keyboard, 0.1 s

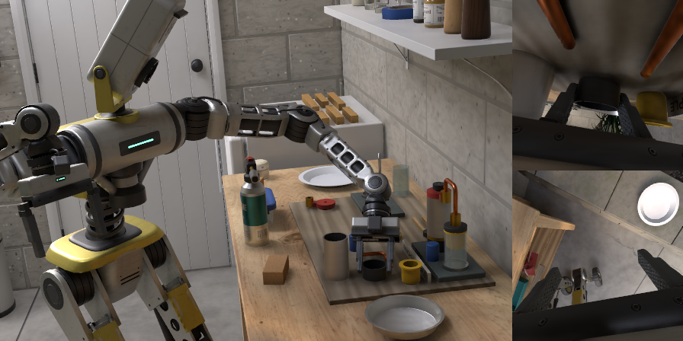R -357 456 1161, 16 97 -16, -72 0 -70, 110. L 219 734 1543, -16 70 -70, 97 0 -23, 56. Base. Camera 772, -2 29 96, 100 8 0

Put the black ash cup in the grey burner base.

L> r21 x8
